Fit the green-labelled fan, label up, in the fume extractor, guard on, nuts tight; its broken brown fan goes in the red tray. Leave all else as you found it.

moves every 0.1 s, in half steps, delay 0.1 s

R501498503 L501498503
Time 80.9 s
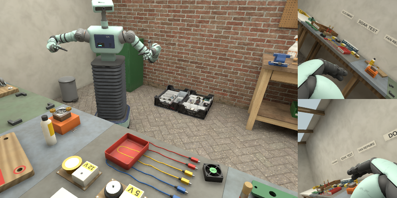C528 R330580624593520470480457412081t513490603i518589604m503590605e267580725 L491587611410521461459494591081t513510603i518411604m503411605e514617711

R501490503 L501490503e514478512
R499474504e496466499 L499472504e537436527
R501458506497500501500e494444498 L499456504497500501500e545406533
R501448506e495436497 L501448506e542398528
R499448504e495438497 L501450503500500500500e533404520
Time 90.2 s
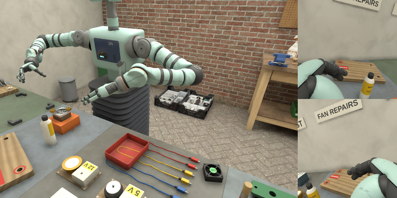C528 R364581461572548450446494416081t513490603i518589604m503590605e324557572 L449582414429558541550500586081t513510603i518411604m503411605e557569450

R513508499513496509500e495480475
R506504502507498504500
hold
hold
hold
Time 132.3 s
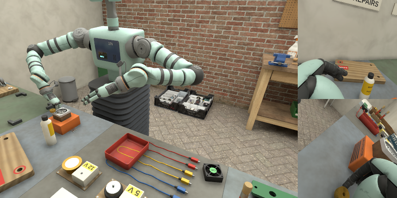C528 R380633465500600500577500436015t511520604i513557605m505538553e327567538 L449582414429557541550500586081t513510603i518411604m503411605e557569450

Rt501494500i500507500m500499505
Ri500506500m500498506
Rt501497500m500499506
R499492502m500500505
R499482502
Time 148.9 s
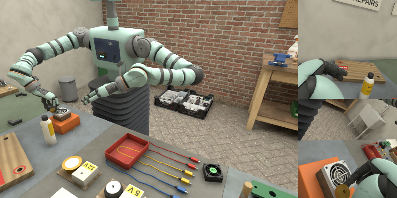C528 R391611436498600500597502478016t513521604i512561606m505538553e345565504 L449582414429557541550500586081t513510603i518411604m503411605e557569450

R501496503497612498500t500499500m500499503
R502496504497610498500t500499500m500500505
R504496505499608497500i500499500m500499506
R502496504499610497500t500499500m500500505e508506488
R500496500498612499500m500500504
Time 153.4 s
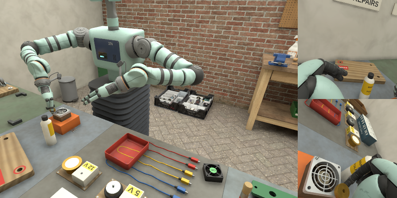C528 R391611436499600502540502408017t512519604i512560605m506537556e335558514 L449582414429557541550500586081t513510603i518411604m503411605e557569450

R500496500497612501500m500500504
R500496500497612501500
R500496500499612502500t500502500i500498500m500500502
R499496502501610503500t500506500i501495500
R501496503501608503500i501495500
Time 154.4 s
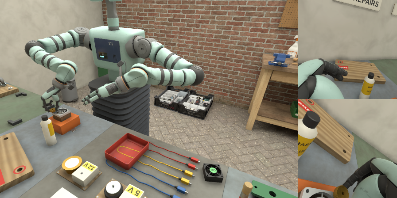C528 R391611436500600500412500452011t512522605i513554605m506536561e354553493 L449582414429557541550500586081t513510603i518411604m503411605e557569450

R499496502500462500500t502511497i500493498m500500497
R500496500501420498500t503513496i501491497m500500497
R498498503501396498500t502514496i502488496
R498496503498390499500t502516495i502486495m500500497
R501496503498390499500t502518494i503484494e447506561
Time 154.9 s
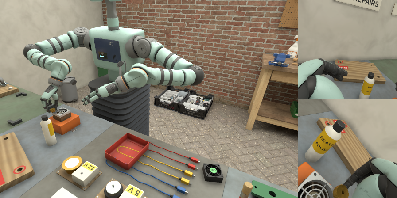C528 R391611436500600501455501411010t513523604i513555605m506536557e345560502 L449582414429557541550500586081t513510603i518411604m503411605e557569450

R501498503498390499500t501520493i503482493m500500498
R502496504501388498500t501520493i503480493m500501498
R501496506501388498500i503480493
R499496504499390497500
R501496503499390497500
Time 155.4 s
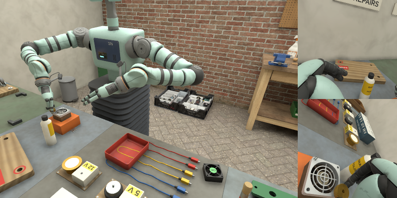C528 R391611436498600501555501416009t513526604i512556605m506537553e335559514 L449582414429557541550500586081t513510603i518411604m503411605e557569450

R501496503501390498500
R499496504501388498500
R501496506499388497500t501517494i504478492m500501499
R501496506500390500500
R498496506500390500500
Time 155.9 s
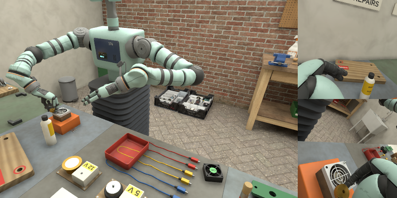C528 R391611435501600500600499505009t511526603i513556605m506538553e345563503 L449582414429557541550500586081t513510603i518411604m503411605e557569450

R498496506500392500500t503515495i503481493
R498496506499428502500t502506499i501492498
R498496506499476504500t501500500i499501500
R496496507501532503500t501500500i499502500e477516516
R497496505499580502500t501500499i500503500e437530547
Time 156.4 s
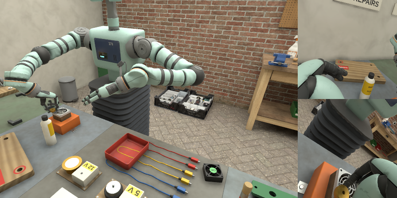C528 R391611436500600500580500560012t510523604i513557605m506538552e362560490 L450582414429557541550500586081t513510603i518411604m503411605e557569450

R497496505499604502500t501499500i500502500
R498496503500610500500t500497500i500503500
R501498503500612500500t500497500i500502500
R502496501498612499500t500498500i500502500
R502496501497612498500i500501500
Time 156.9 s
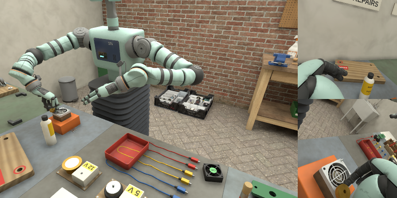C528 R391611436498600501595502468017t510521604i513561605m506538552e343566506 L449582414429557541550500586081t513510603i518411604m503411605e557569450

R501498503497612498500t501498500i500499500m500499503
R499496504498610499500m500499505
R502494504498610499500t502498501e501500498
R502496501498610499500m500500505
R500496500498612499500m500500505
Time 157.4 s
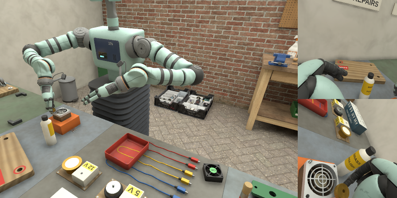C528 R391611436499600501519501402018t512519604i513561605m506537557e336562514 L449582414429557541550500586081t513510603i518411604m503411605e557569450

R500496500497612501500t501499500
R502496501499612502500t500502500i500499500m499500503
R501496503499610502500t500505500i500495500
R501496503501606503500e567466432
R501496503501572503500t500505500i500495500
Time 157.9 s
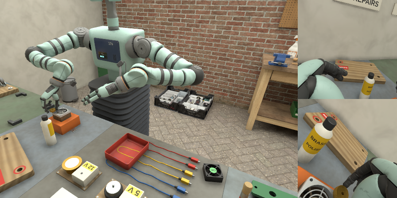C528 R391611436501600500425500434015t512520605i513558605m505537562e348562500 L449582414429557541550500586081t513510603i518411604m503411605e557569450

R499496502501530503500t501502500i500499500
R498496503t502508498i501494498m500500499
Rt502517495i502485495m500500497
R498498503500498500500t503524491i503480492
R499498502501462498500m500500497
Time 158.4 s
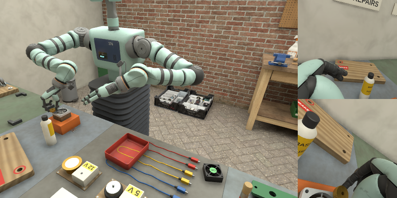C528 R391610436499600500412499452011t512522605i513554605m505537560e354557494 L449582414429557541550500586081t513510603i518411604m503411605e557569450

R499498502501418498500i503481493m500500497
R498498503500396500500
R498496503498390499500m500500497
R501498503498388499500t503522492i502480492
R501498503500388500500
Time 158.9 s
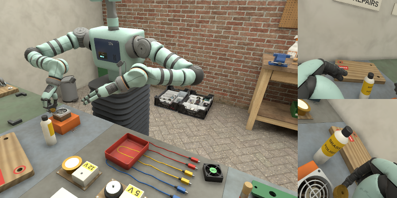C528 R391611436500600501474501403009t512524604i515555605m505537556e342565507 L449582414429557541550500586081t513510603i518411604m503411605e557569450

R499498504501388498500i501479492m501500498
R499498504499388497500
R498496503499390497500
R498496503501390498500t505520493m500501498
R498498503501390498500
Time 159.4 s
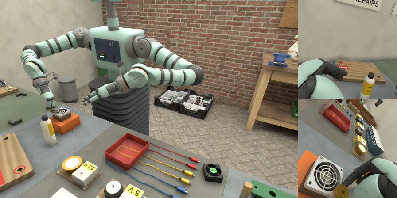C528 R391611436498600500571501429009t512525604i515556605m506537554e336563514 L449582414429557541550500586081t513510603i518411604m503411605e557569450

R499498504501390498500
R499498504501390498500
R499498504501388498500
R498496506500388500500
R498496506500394500500t503517495i501481493
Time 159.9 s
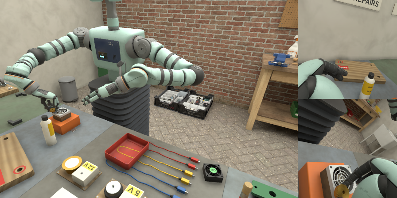C528 R391611435501600500597499526009t513525604i515556605m506538552e350564499 L449582414429557541550500586081t513510603i518411604m503411605e557569450

R497496505501428503500t502507498i500492498
R497496505501476503500t501500500i500501500
R497498505499534502500t500499500i501501500
R497498505499580502500t500499500i501502500
R497496505500604500500t500499500i501502500
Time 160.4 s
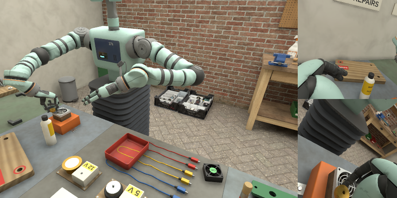C528 R391610436500600500588500547013t512523604i514558605m506538552e359562492 L449582414429557541550500586081t513510603i518411604m503411605e557569450

R498496503500612500500t501497499i501503500
R501498503500612500500t500497500i500503500e429504570
R501498503498612499500i500502500
R501496503498614499500m500500501
R501494503497612498500t500498500i499499500m500499504
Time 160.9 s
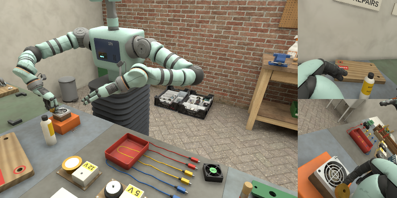C528 R390611436498600501586502449018t513520604i515562606m506538552e340564509 L449582414429557541550500586081t513510603i518411604m503411605e557569450

R502496504497610498500i498499500m500499505e483484518
R502496504498610499500m500500505
R501496503498610499500m500500505
R502494501498612499500m500500505
R502496501498612499500
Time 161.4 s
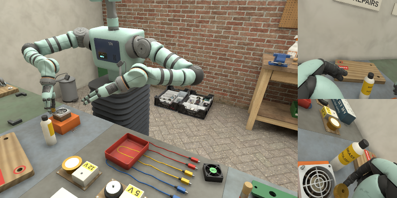C528 R391611436500600501499501400018t513518604i513561606m506537559e337560512 L449582414429557541550500586081t513510603i518411604m503411605e557569450

R502496501499612502500i499498500
R501498503499610502500t500504501i499494500
R501496503499608502500i500494500
R499496504501572503500t500504500i500494499
R499496504501528503500t500501499i500497499
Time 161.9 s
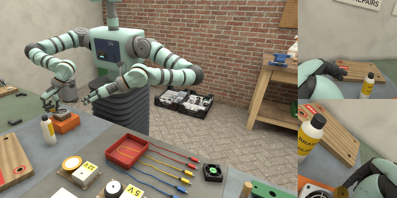C528 R391610436500600499415500447014t512520605i513556606m506537562e351557496 L449582414429557541550500586081t513510603i518411604m503411605e557569450

Rt501509498i501491498
R498496503t502518495i503484495m500500497
R499496504502498501500t503522493i504479492
R501496503503464499500t502520494i502483494
R501498503501418498500t502518495m500500497
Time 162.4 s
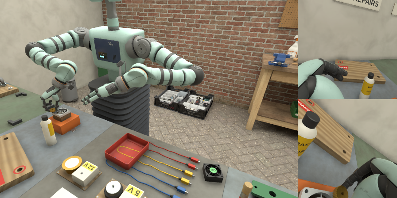C528 R391610436499600501414500448010t512522604i515553605m506537559e354555494 L449582414429557541550500586081t513510603i518411604m503411605e557569450

R499498504498396499500t502516495i501484494e437536566
R499496504498390499500i503485495m500500497
R499498504500388500500t500515496
R499498504500388500500t499514496i502485495m500500498
R499498504499390497500t499513496i502485495m500500498
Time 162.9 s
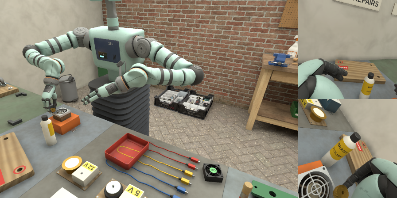C528 R391611436499600501495501400010t514524604i513555605m506537556e339562509 L449582414429557541550500586081t513510603i518411604m503411605e557569450

R499498504499390497500t499512497m500500498
R498498503499390497500m500500498
R496496502501390498500t500511497m500501498
R498496503501390498500
R498498503501390498500
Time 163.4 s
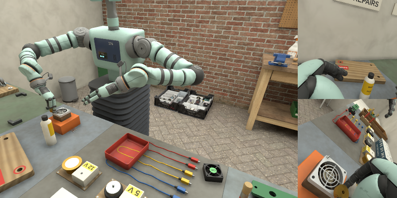C528 R391610436498600500584501445010t514524604i512556605m506538553e337561512 L449582414429557541550500586081t513510603i518411604m503411605e557569450

R498498503501388498500
R499496504501388498500
R497496505501390498500
R497498505500394500500t499509497i502486496
R498496503501428503500t500504499i501494499
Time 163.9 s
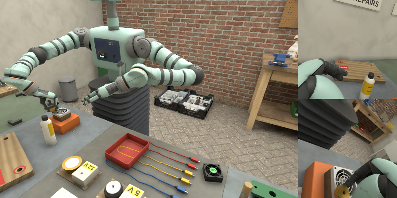C528 R391610436501600500589499545010t513524604i512556605m506538552e354562495 L449582414429557541550500586081t513510603i518411604m503411605e557569450

R498496503501476503500t501500500i500501500
R497496505501534503500t501499500i500501500
R497498505499580502500t500498500i500501500
R497498505500604500500t500498500i500502500
R498496503500610500500t500496500i500503500
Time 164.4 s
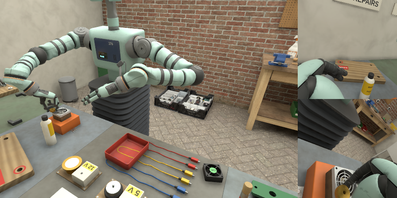C528 R391610436499600500596501529014t513522604i512559606m506538552e355562495 L449582414429557541550500586081t513510603i518411604m503411605e557569450

R501496503498612499500i500503499e427502569
R502496501498612499500
R501498503498612499500m500500501
R501496503498612499500i501500500m500499504
R503496507497610498500t500499500m500500505e484478516
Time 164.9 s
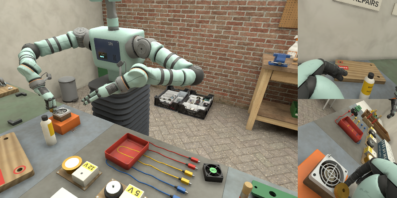C528 R390611436498600501572502431019t513519604i512562605m506538553e337560512 L449582414429557541550500586081t513510603i518411604m503411605e557569450

R504496505497608498500i500499500m500500505
R502496501498610499500m499500505
R500496500498612499500
R500496500497612501500m500499504
R500496500499612502500t500501500i500499500
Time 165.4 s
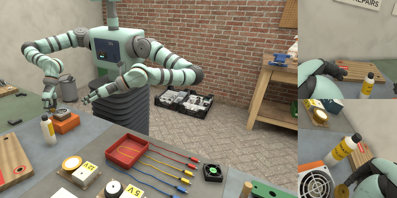C528 R391611436500600501478501402019t513518604i512561605m505537560e338558509 L449582414429557541550500586081t513510603i518411604m503411605e557569450

R499496502501612503500t500504500i500496500
R501496503501608503500e573464431
R501494503499572502500t500504500i500496500
R498494503501528503500t500498500i500496500
R497496505502506501500t500498500i500496500
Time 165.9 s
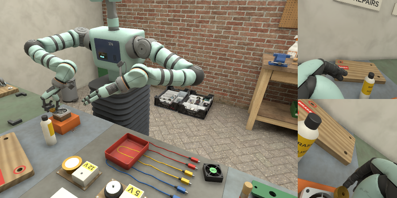C528 R391610436500600499413500451014t512521604i513557605m506537562e353552493 L450582414429557541550500586081t513510603i518411604m503411605e557569450

Rt500502500i500499500
R501498503500498500500t501508499i501495499m500500499
R502498501500466500500t501514497i502490497m500500497
R501498503501424498500
R498498503501404498500i501490497m500500497
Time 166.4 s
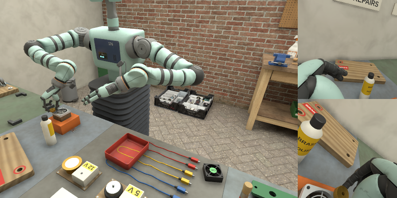C528 R391610436500600501422500437011t513523604i513555605m506537561e352553494 L450582414429557541550500586081t513510603i518411604m503411605e557569450

R498498503498398499500t501512497i501488496m500500497
R498498503498398499500
R499498504500396500500m500500497e457498553
R499498504500396500500
R499498504499398497500
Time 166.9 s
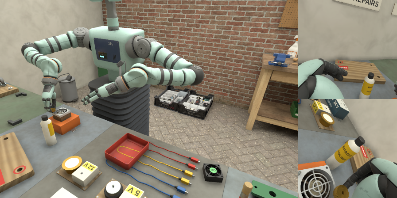C528 R391610436499600501508501400010t514524604i513555605m506537556e338559510 L449582414429557541550500586081t513510603i518411604m503411605e557569450

R498498503499398497500t499510497m500500498
R496496502499398497500
R499496502501398498500
R499498502501400498500m500501498
R499498504501402498500
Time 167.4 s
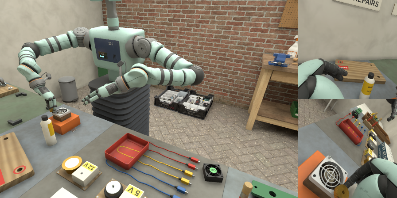C528 R391610436499600500586501449010t513524604i512556605m506537554e337559512 L449582414429557541550500586081t513510603i518411604m503411605e557569450

R499496504501408498500
R498496503501418498500
R498496503500426500500
R499496504500436500500
R499496504500446500500
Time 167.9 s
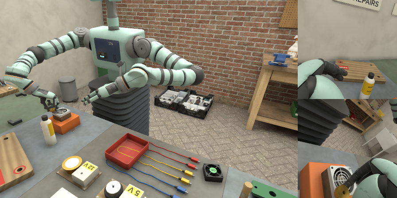C528 R391610436501600500597499526010t512524604i512556605m506538553e350562498 L449582414429557541550500586081t513510603i518411604m503411605e557569450

R498496503499454502500t501505499i502490497
R498494503501460503500t501502500i501494499
R498492503501468503500i501493499m500500501
R498492503499476502500e528502483
R498492503500486500500i501493498e518504491
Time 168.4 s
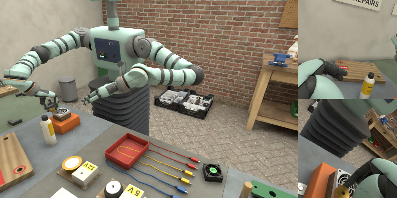C528 R391609436500600500580500560012t512523604i512556605m506538553e360559490 L449582414429557541550500586081t513510603i518411604m503411605e557569450

R498490503500494500500i501494498m500500501e509500494
R501492503
Rt501505499i501496499
hold
hold
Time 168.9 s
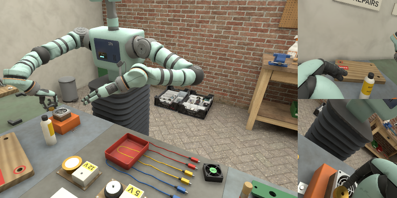C528 R391609436500600500577500564012t512522604i513555605m506538554e362560489 L449582414429557541550500586081t513510603i518411604m503411605e557569450

R499490504500502500500
R499486509500506500500
R500482522500518500500
R500482536500534500500
R499488555500552500500t500507499i500494499
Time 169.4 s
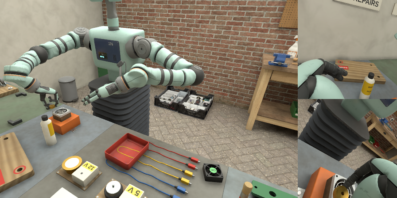C528 R391606438500600500583500556012t513522604i513555605m506538554e358560492 L449582414429557541550500586081t513510603i518411604m503411605e557569450

R499494569500566500500t501508498i501493498
R499498577499574497500t501509498i501491498m500500499
R499502577499574497500t501510497i502490497
R500516572501564498500t501511497i502489497
R501532566501550498500t501512496i502487496
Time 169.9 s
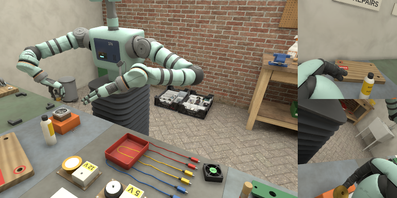C528 R391606456499600499600501497011t513523604i513555605m506538553e336565516 L449582414429557541550500586081t513510603i518411604m503411605e557569450

R503550557501534498500t501512497
R502564547501522498500
R500566536501526498500
R499560526501538498500t501510497i501490497
R500550514500548500500t500506499i500494499
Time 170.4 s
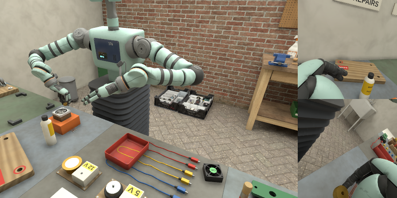C528 R392622469500600500594500465011t513523604i513555605m506538553e330574534 L449582414429557541550500586081t513510603i518411604m503411605e557569450

R500542507500548500500i500495499
R501530503500536500500t501507498i501493498
R502522501499522502500t501506499i501494499
R502514501t500502500i500498500
R499506502t500499500i500501500
